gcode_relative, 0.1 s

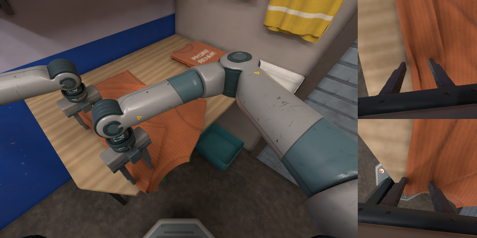R 334 131 827, -10 -10 -99, 73 -68 0, 62. L 554 367 831, 12 13 -98, 73 -68 0, 62. Base. Head 0 50. Camera 132 3 1354, 64 0 -77, 0 -100 0

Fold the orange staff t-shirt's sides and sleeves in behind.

T1 G91 G1 X-2.4 Y1.2 Z0.1
T2 G91 G1 X-1.8 Y1.5 Z-0.1
